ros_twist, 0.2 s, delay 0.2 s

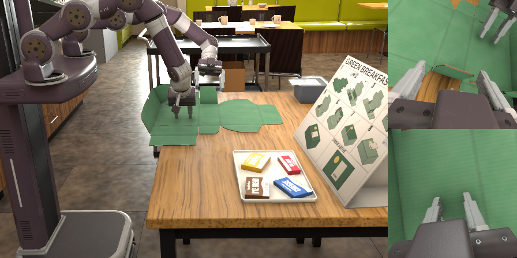R 488 -45 20, 1 51 -86, 100 -1 1, 40. L 589 140 71, -1 -79 -62, -98 -11 15, 94. Base. Camera 558 -1409 520, -2 92 -38, 100 2 -2

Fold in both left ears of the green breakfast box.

right_twist: {linear: {x: 0.000, y: 0.000, z: 0.000}, angular: {x: 0.00, y: 0.00, z: 0.00}}
right_gripper: {position: 0.040}
left_twist: {linear: {x: 0.002, y: -0.079, z: -0.064}, angular: {x: 0.00, y: 0.00, z: 0.00}}
left_gripper: {position: 0.094}
cmd_vel: {linear: {x: 0.000, y: 0.000}, angular: {z: 0.00}}
